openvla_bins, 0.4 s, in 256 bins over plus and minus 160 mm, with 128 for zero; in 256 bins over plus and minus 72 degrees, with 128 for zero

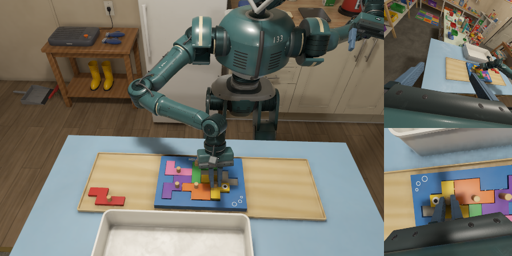R 78 182 955, 5 91 41, -99 8 -6, 13. L 573 -247 926, -25 93 -25, -97 -26 2, 110. Base. Camera 847, 0 -72 -69

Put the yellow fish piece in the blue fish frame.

128 133 131 128 128 128 1 128 128 128 128 128 128 255 128 128 128
